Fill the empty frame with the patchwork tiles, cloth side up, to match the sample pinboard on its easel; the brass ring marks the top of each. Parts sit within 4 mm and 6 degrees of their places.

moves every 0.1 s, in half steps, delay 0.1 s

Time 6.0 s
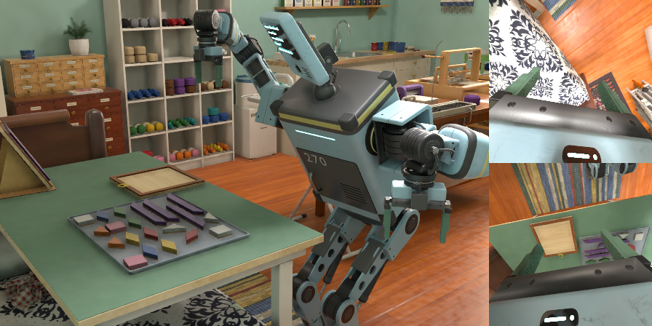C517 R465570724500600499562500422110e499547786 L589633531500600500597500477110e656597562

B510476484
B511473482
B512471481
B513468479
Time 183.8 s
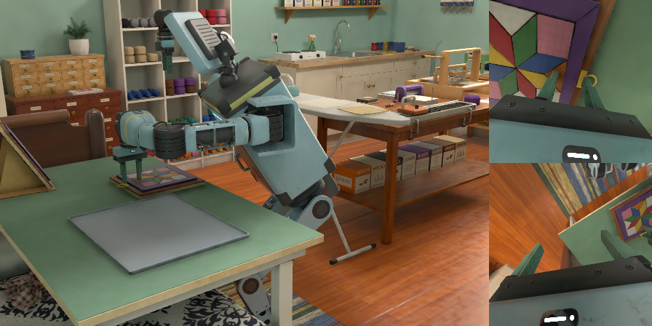C517 R417571826500600499528500404110e472547869 L394655712500600500418500442045e438602649

hold
L500490500
L500476500
L510466498e502476494
L528466495
L551460488
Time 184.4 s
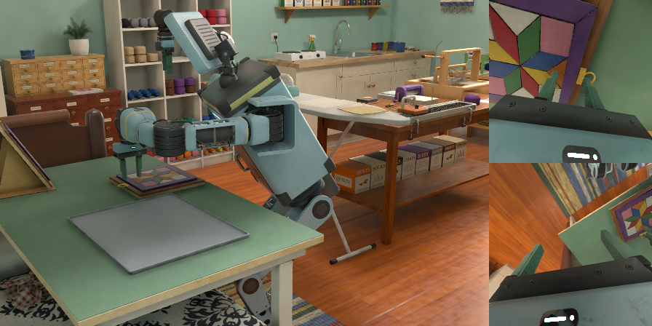C517 R417571826500600499528499404110e472547869 L395651712500600500418500442045e438600648

L577444485500500498500
L591434482
L597432482e530460455
L597432482
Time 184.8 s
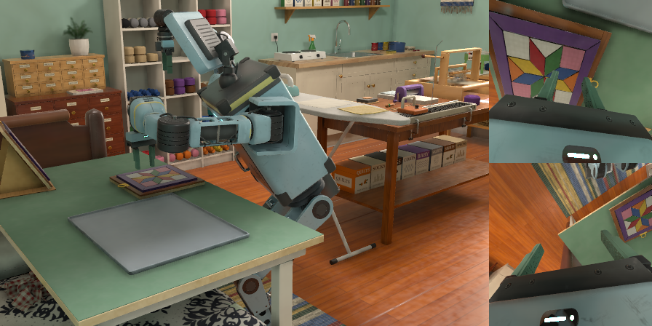C517 R417571825500600499528499404110e472547869 L410640710500600500419500442045e443594640

L597430482
L595446482
L591474482
L577494483
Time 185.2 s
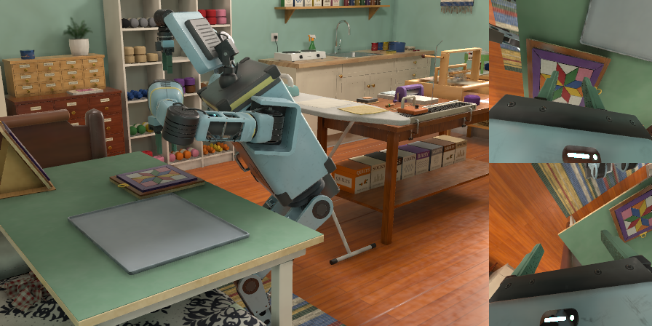C517 R417571826500600499528499404110e472547869 L430626706499600500419500442045e449586632

L555500488
L532500495
hold
hold
